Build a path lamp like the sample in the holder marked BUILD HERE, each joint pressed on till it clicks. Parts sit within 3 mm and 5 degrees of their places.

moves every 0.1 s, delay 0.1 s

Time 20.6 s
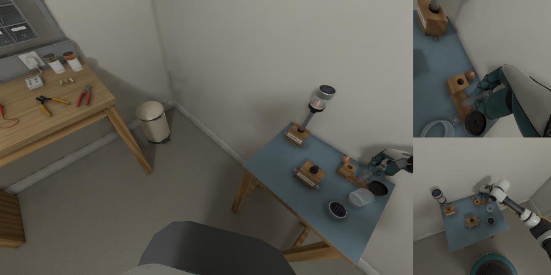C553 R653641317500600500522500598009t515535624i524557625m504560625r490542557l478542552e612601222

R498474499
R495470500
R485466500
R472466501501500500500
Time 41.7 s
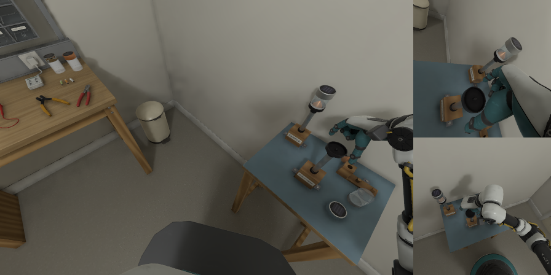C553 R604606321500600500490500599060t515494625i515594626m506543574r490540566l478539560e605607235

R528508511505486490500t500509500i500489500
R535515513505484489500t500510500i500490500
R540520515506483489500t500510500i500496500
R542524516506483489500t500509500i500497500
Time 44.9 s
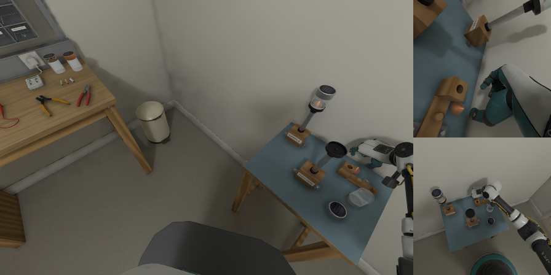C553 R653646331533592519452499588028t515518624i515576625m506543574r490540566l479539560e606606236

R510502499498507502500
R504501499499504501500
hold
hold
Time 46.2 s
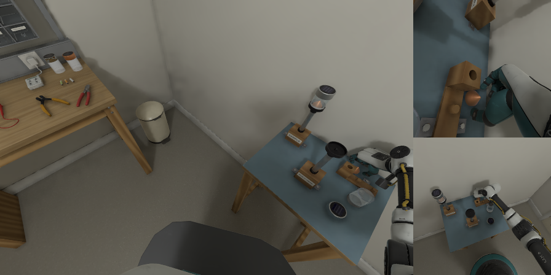C553 R658660330527596511463500593028t515518624i515576625m506543574r490540566l479539560e603605244

R499504499
hold
hold
Rt500505500i500495500
hold
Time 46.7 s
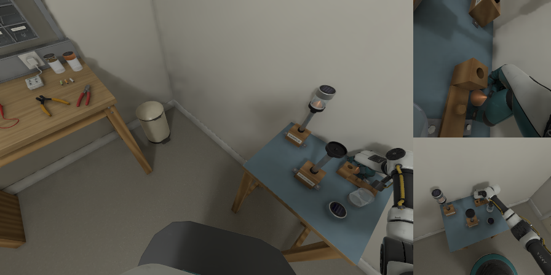C553 R658663330527596511463500593028t515518624i515576625m506543574r490540566l479539560e603605245

Rt500505500i500495500
Rt500504500i500495500
Ri500495500
Rt500503500i500494500
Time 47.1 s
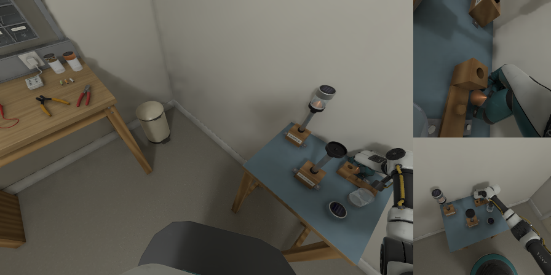C553 R658663330527596511463500593019t516523624i515571626m506543574r490540566l479539560e603605245

Ri501496499m500500499r500500499
Rt500505499i501495498m500500497r500500497l500500498
Rm500500497
Rt500507499i500494499m500500497r500500497l501500497
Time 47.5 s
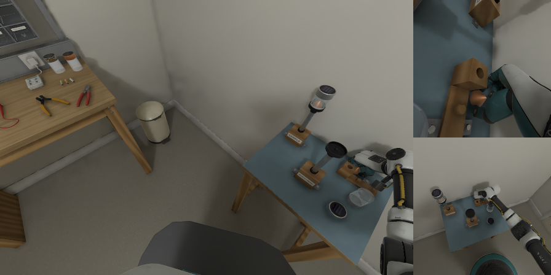C553 R658663330527596511463500593018t515523624i516569625m506543573r490540565l479539559e603605245

Rm500500497r500500497
Rm500500497r500500497l501500498
hold
Ri501493499m500501498r500501498l500501498
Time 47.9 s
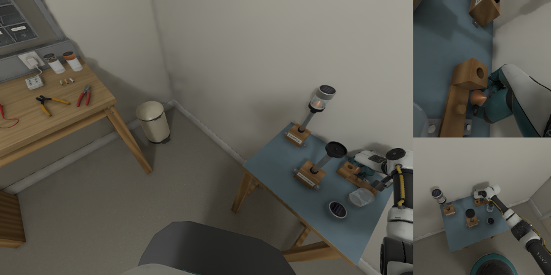C553 R658663330527596511463500593017t515524624i515569625m506543568r490540561l479539556e603605245

R499495499
R499488499
R498476499
R496465499
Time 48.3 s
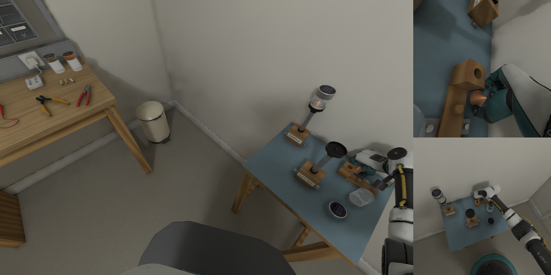C553 R658661330527596511463500593018t515524624i515569626m506544567r490541559l479540554e603605244

R492454498500499500500
R487447497500498500500
R481444496500497500500
R475445495500497500500
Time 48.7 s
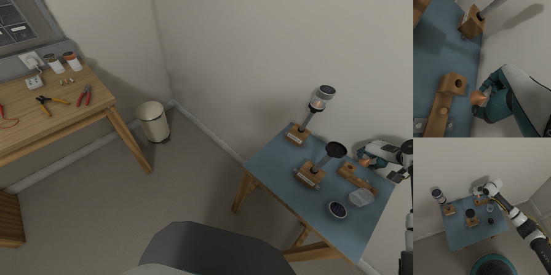C553 R655643329527595512462500592018t515524624i515569626m506544567r490541559l479540554e607604238

R469448494500497500500
R464450493500497500500
R460454493499496501500
R457456493499496501500
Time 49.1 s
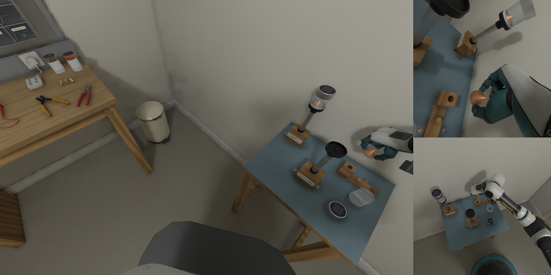C553 R643623327528595513458500591018t515524624i515569626m506544567r490541559l479540554e611601231

R455460492500496501500
R452464492500496501500
R450468491500496501500
R447471491500495501500
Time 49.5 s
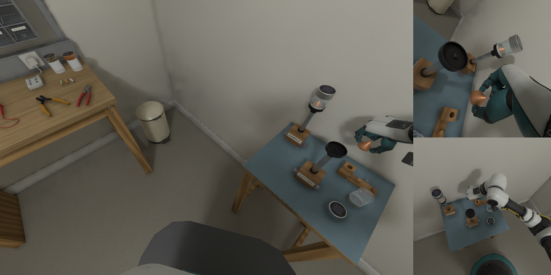C553 R623607324526595514452500588018t515524624i515569626m506544567r490541559l479540554e614598227

R449478491500495500500
R455487493500495500500
R466496495499496501500
R479503497499497501500
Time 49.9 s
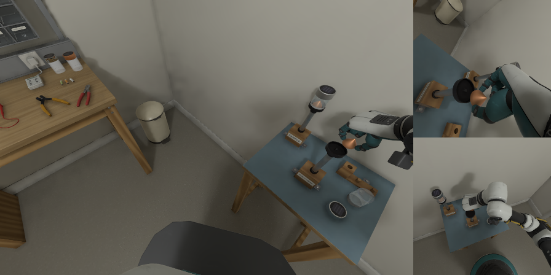C553 R606602320525595516447500585018t515524624i515569626m506544567r490541559l479540554e610603230

R490505499
R496503499500499500500
Rt501507499i500494499m500500499r499501499
R498498500
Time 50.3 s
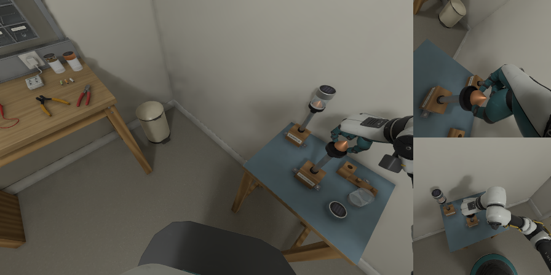C553 R603604320525596516446500584018t515524625i515569626m506544567r490541559l479540554e608605231

hold
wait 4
R499499500
hold
R498499500
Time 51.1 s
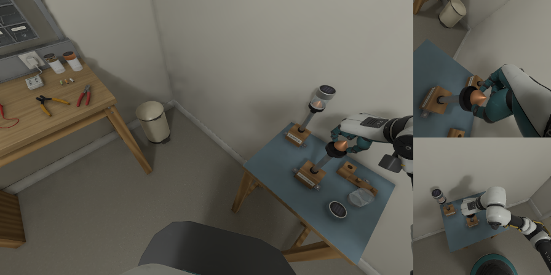C553 R603604320525596516445500584017t516524625i514569626m507544566r490541559l479540554e608605231

hold
hold
R499502501
R499505502
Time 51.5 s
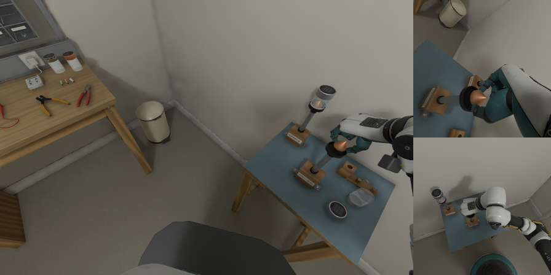C553 R603604320525596516445500584017t516524625i514569626m507544566r490541559l479540554e608605231

R499508502
R499506501t500505499i501495499
R499503500t500502500i500498500
Rt500499500i500501500
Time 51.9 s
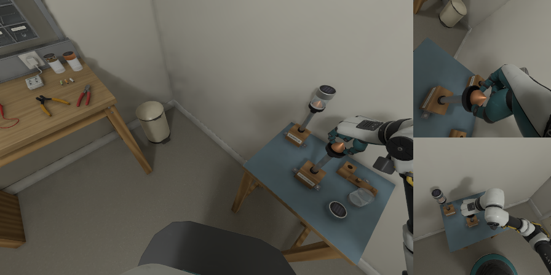C553 R603607321525596516445500584018t516524625i515569626m507544566r490541559l479540554e606607231

Rt500497500i500503500
hold
hold
Rt500497500
Ri499503500
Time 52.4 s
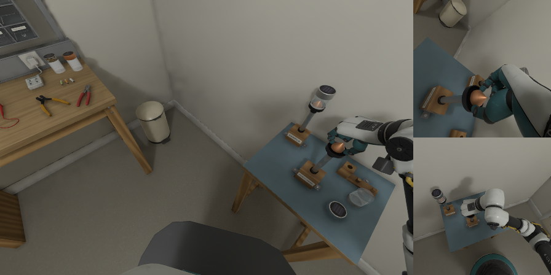C553 R603607321525596516445500584019t516523624i515570626m507544566r490541559l479540554e606607231

Rt500496500
Ri500504500
Rt500499500
Rt500501500i500501500
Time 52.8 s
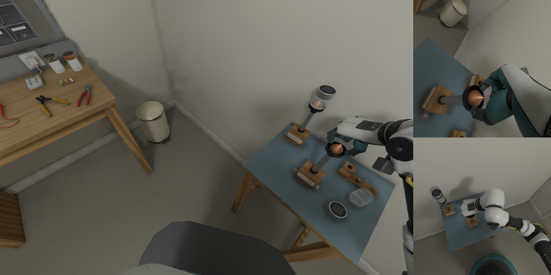C553 R603607321525596516445500584024t515520624i514574626m507544566r490541559l479540554e606607231

hold
Ri500499500
R498495500
R498489500
R499484500t500501500i500499500m500500502r500500502l500500502
R499482500m500499505l500499502
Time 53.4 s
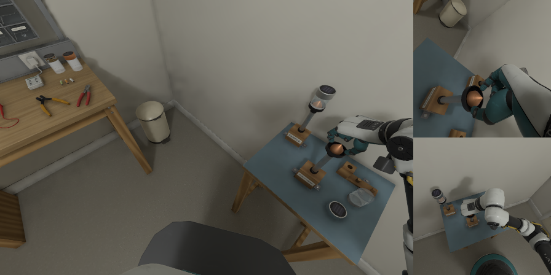C553 R603606321524596516446500584023t516521624i514573626m507544566r490541559l479540554e606607231

R499487499i501499500m500500506l500498503
Rt499501500m500500505r500500502l501499503
Ri500499500m500500502
R498498500i500499500m500500502r500500502
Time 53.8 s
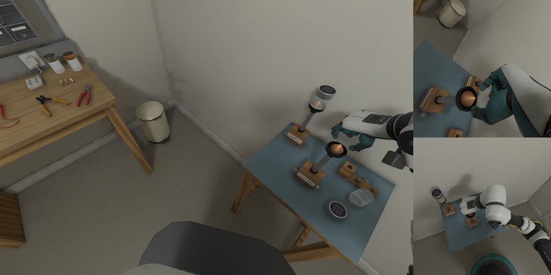C553 R603601321525596516446500584022t516522624i515573626m507544572r490541561l479539557e608604233

Rr500500502l500500501
Rl500500501
Rt500496501i500505501m499500505
Rt500486502i502515502m499504522r500499501
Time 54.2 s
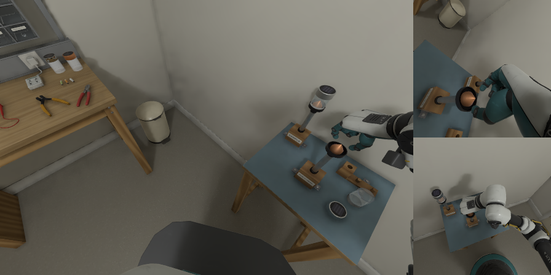C553 R603601321525596516445500584021t515522624i515572626m507544574r490541564l479539559e608604233

Rt500475501i505525501m498526543
Rt500472498i506526498m499551544r500499501
Rt500480496i506517496m499552525r500500501
Ri504508498m502537506r500500501
